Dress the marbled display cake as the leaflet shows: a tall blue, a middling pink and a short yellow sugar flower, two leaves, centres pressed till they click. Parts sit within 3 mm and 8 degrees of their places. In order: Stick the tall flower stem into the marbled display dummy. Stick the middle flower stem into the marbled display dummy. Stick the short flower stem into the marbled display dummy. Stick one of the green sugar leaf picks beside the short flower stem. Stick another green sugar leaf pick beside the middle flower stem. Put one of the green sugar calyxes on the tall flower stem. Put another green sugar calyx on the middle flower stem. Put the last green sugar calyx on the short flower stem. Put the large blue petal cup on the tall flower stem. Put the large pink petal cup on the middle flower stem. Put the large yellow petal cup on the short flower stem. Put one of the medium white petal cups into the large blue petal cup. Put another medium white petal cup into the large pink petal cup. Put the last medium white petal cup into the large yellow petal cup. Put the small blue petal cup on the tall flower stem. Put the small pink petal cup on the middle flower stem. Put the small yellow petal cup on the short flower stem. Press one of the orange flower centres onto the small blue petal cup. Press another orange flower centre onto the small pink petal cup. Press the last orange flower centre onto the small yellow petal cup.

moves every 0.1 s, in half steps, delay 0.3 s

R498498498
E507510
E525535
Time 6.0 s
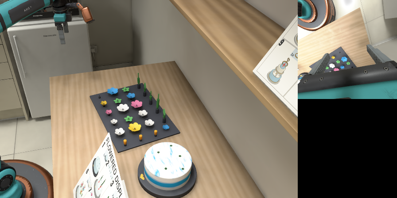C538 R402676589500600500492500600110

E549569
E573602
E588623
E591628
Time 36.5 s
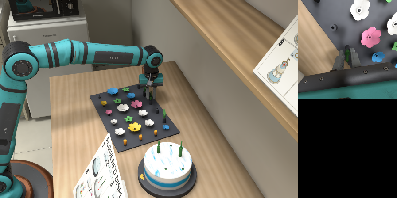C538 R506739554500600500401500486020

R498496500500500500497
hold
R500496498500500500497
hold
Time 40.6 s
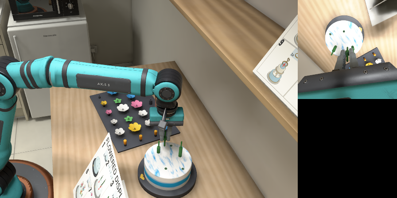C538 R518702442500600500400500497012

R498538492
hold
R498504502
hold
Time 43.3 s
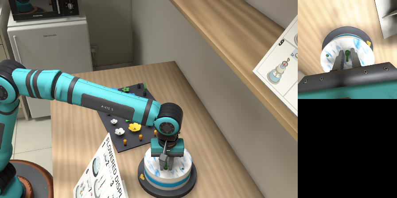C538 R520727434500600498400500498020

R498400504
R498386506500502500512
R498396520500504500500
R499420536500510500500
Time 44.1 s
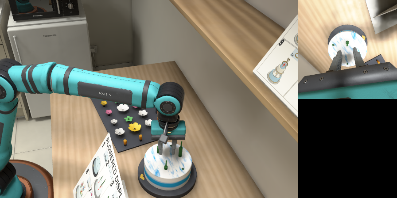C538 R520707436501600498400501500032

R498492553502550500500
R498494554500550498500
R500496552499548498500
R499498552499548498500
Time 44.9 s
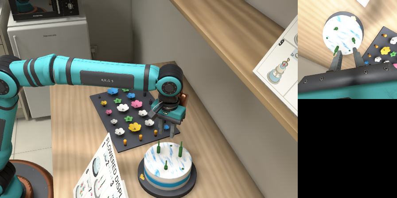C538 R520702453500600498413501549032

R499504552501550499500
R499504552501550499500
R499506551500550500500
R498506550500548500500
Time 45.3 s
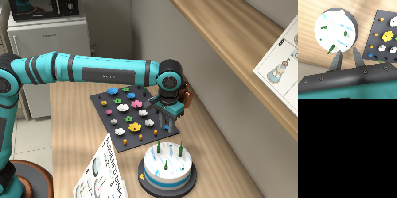C538 R520703461500600498428501569032

R499508551500548500500
R500508552501548498500
R500510550501548498500
R499510551501548498500
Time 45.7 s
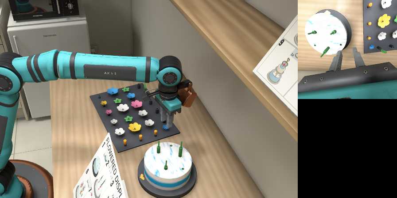C538 R520704470500600499454501589032

R499510549500548500500
R499512549502550500500
R498514548502550500500
R498514548502550498500
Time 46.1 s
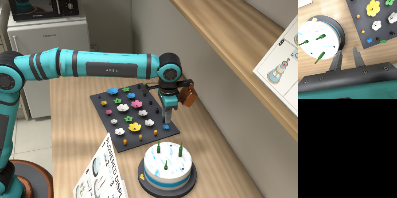C538 R521706478500600499477501597032

R499514548500548498500
R499514550500548500500
R500514549500548500500
R499514548502548500500
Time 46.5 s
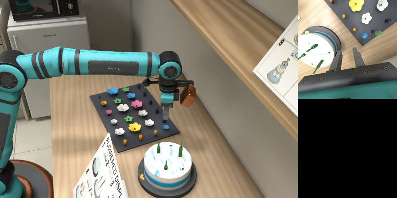C538 R521709487500600499510501599032

R499514549502548499500
R498514548502548499500
R499514547500550500500
R500514548500550500500
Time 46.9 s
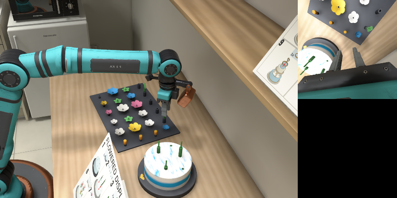C538 R521712495500600499537501593032

R499516549500548500500
R499516547502548499500
R500518547501548499500
R498518545500548500500
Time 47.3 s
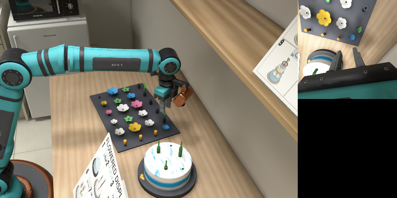C538 R521714503500600500562500578032

R499522546502546501500
R499524546502540501500
R499530544500526500500
R498534538
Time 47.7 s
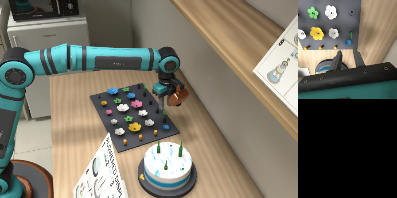C538 R521718511500600500582500557032

R499528526
hold
hold
hold
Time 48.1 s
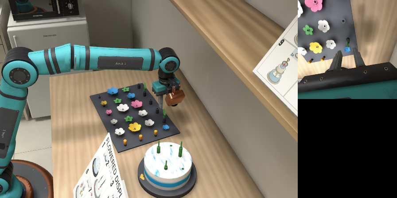C538 R522723519500600500591500542032

hold
hold
R499498497
R498498495
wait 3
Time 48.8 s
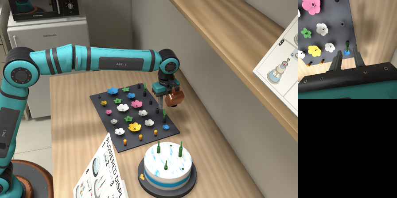C538 R522725521500600500591500542032

R499508497502500501497
R499518497502500501497
R499528497502500501497
R499530497503500499500
R497530497503500499497
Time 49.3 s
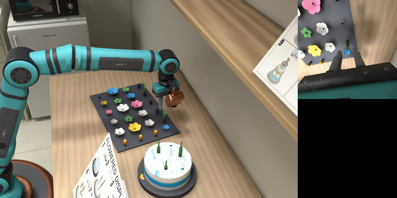C538 R522725520500600500591500542029

R499530497
R498536499
R497540501
R497532501
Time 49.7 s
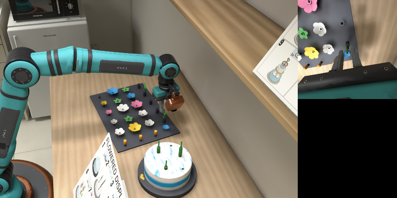C538 R522731520500600501591500542023

R498520499
hold
R499502497
hold
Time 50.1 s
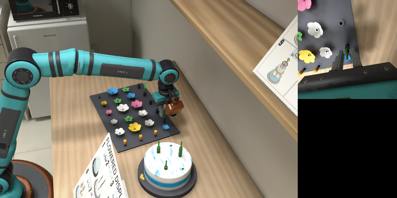C538 R522737520500600502591500542023

R498498499500500500497
R498498499500500500497
hold
R498496499500500500497
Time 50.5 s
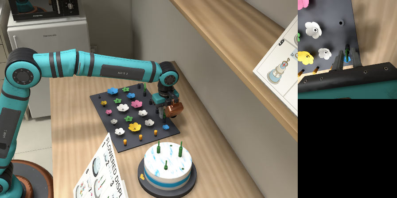C538 R522739520500600501591500542023

hold
R498496499500500500497
hold
R498498499500500500497
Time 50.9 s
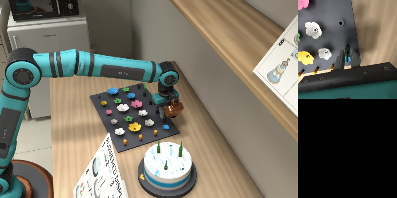C538 R522739520500600501591500542017

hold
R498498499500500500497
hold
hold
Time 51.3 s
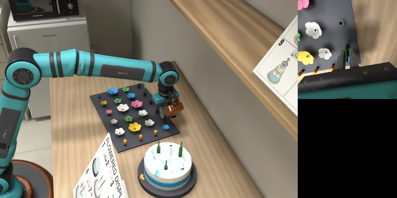C538 R522739520500600501591500542011

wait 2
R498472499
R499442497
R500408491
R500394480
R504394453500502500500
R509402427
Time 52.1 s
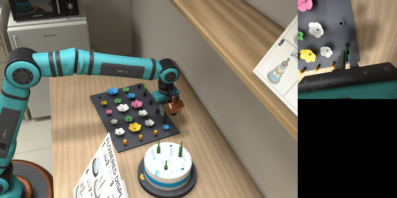C538 R522734520500600501591500542012

R513416400500504500500
R516428387500504500500
R516436380498506499500
R516440378498506499500
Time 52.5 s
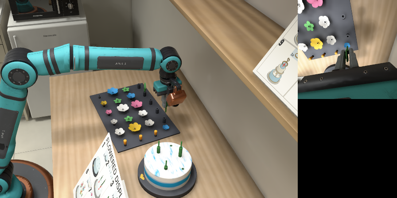C538 R523717512500600501591500541011

R516442376498506499500
R517444375
R518448376498504499500
R518454374498506499500
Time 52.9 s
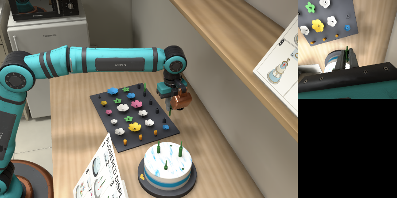C538 R526706492500600501592500538011

R518464372
R518472370500506500500
R517482368500506500500
R518496370
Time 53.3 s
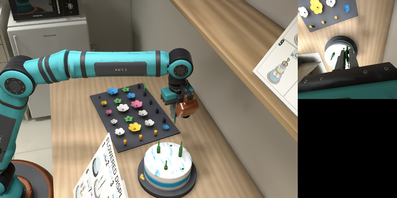C538 R529698471500600501594499535011

R516520376498506499500
R515546389
R510576415
R507594441
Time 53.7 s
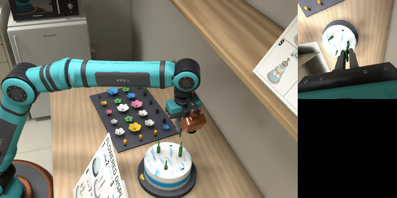C538 R533696449500600501595500532011

R504586470
R500566487
R499536496
hold
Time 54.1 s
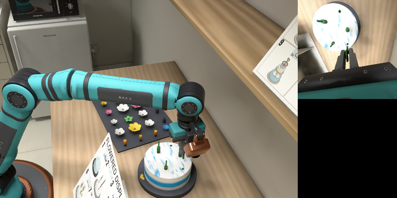C538 R535709434500600501595500531011

hold
hold
hold
hold
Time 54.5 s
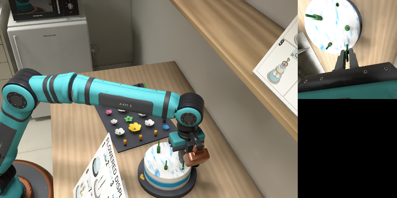C538 R535715433500600500595499531011

R496496505
hold
R496496505
hold
R499498504
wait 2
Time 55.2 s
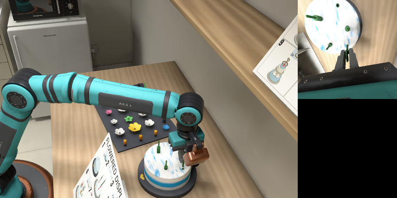C538 R535715434500600500595499531011

R500502500497498501500
R500508500497496503500
R500520500
R499532502
R497538501
R497542501
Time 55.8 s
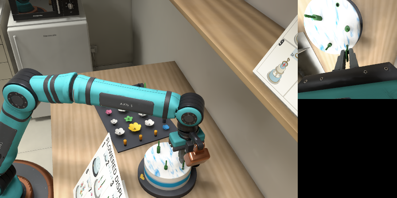C538 R535716434500600500595500532011

R497536501
R497530501
R499518502
R497508501500500500508
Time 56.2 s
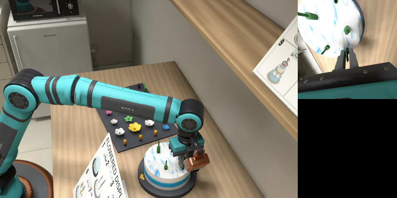C538 R535723434499600499594501533011

hold
hold
hold
hold
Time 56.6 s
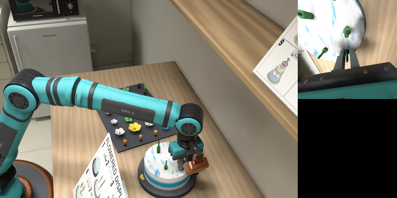C538 R535727434499600499594501533020

R499496502
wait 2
R497468501
R497438501
R497404503
R495388507501500498513
R493396521501496498500
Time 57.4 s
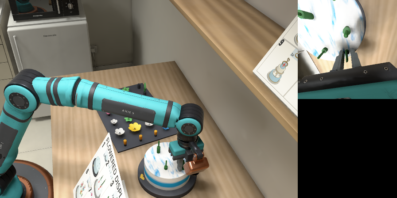C538 R535727434499600499594501533019

R489414538500490500500
R485444554500476500500
R481466563500464500500
R479480567500456500500
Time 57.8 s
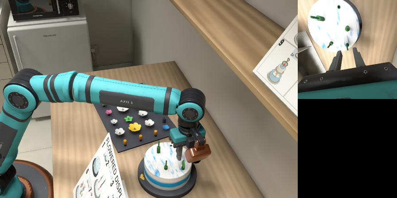C538 R535710434499600499594501533032

R478488569500454500500
R479494571500452500500
R478496570500452500500
R480496570502452501500
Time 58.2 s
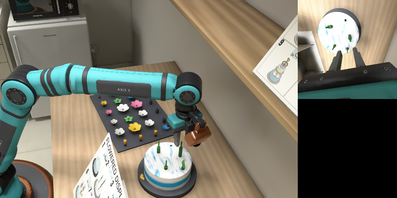C538 R533702444499600499587501549032

R480498568502452501500
R481500569503452500500
R481498569502452499500
R480500570502454499500
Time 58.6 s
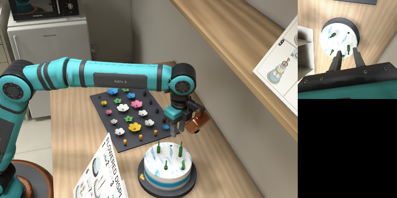C538 R529702455499600499570501571032

R480502569500454500500
R480504568500454500500
R479504569500452500500
R479504568502452499500
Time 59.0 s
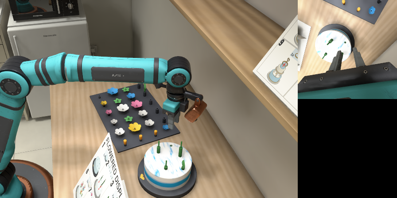C538 R527702465499600500551501586032

R479504569502452499500
R480506566502452500500
R480506568500452500500
R479508566500452500500
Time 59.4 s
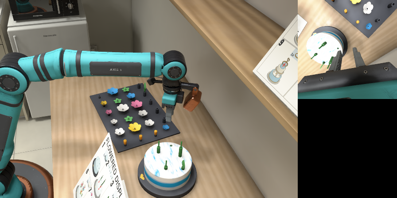C538 R523703478500600499522501598032

R478508568500454500500
R480510567502454500500
R481510568502454500500
R481510565502452500500
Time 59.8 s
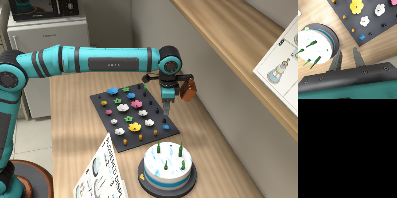C538 R520705490500600499494501600032

R480510567500452500500
R481510567500452500500
R479510567500452500500
R481510567502452501500
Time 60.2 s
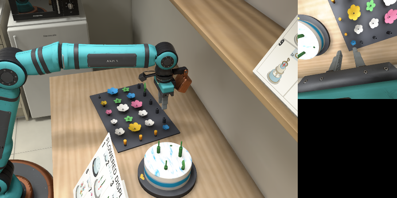C538 R517707501500600500467500594032

R481510566502452501500
R481510565502454501500
R480512564501454498500
R479510566501454499500
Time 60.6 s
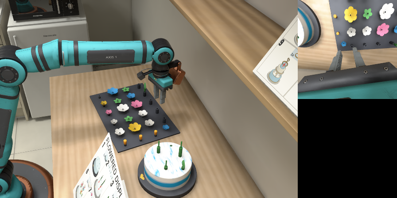C538 R514709513500600499442500581032

R479510566501452499500
R481510566500452500500
R482510566500452500500
R480510565500452500500
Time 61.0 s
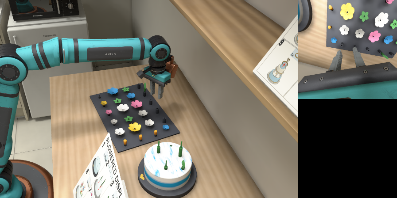C538 R511711524500600500422500562032

R479510566502452499500
R479510565503454501500
R481510565503454501500
R481510565500452500500
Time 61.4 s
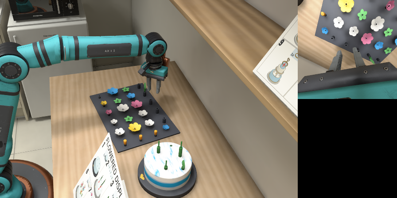C538 R508713535500600499407500538032

R479510565500452500500
R479510565500452500500
R480510565500454500500
R480510565502452500500
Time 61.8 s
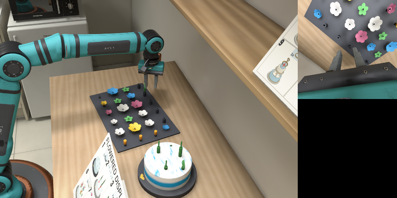C538 R505716546500600500401500511032

R480512564502454500500
R479516563502454500500
R481520561500460500500
R485528556500472500500
